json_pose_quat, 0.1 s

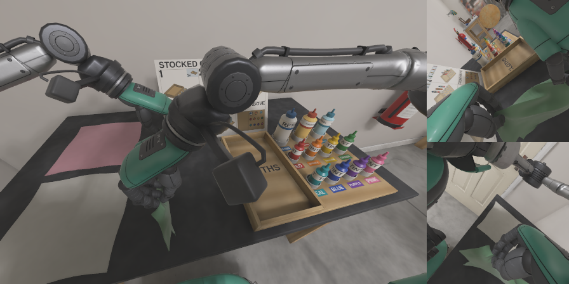R 307 54 153, 0 0 -100, -9 100 0, 0, tips 15 44 122, 21 56 125, 4 54 124, -13 51 121, -28 53 109. L 473 64 152, 1 -1 -100, -8 100 -1, 0, tips 16 -42 123, 20 -56 126, 4 -54 125, -12 -50 121, -28 -53 109. Base. Head -9 31. Camera 182 -12 401, 71 -13 -69, -15 -99 3
{"right": {"position": [0.307, 0.054, 0.153], "rotation": [0.002, -0.044, 0.999, 0.001], "gripper": 0.000, "thumb": [0.015, 0.044, 0.122], "index": [0.021, 0.056, 0.125], "middle": [0.004, 0.054, 0.124], "ring": [-0.013, 0.051, 0.121], "little": [-0.028, 0.053, 0.109]}, "left": {"position": [0.473, 0.064, 0.152], "rotation": [0.003, -0.043, 0.999, -0.005], "gripper": 0.000, "thumb": [0.016, -0.042, 0.123], "index": [0.020, -0.056, 0.126], "middle": [0.004, -0.054, 0.125], "ring": [-0.012, -0.050, 0.121], "little": [-0.028, -0.053, 0.109]}, "base": [0.000, 0.000, 0.000], "head": [-0.152, 0.549]}

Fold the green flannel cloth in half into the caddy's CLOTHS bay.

{"right": {"position": [0.306, 0.044, 0.119], "rotation": [0.003, -0.043, 0.999, 0.005], "thumb": [0.017, 0.053, 0.118], "index": [0.020, 0.049, 0.123], "middle": [0.004, 0.052, 0.123]}, "left": {"position": [0.473, 0.053, 0.120], "rotation": [0.002, -0.042, 0.999, -0.003], "thumb": [0.017, -0.054, 0.118], "index": [0.020, -0.047, 0.122], "middle": [0.005, -0.052, 0.123], "ring": [-0.012, -0.051, 0.121]}}
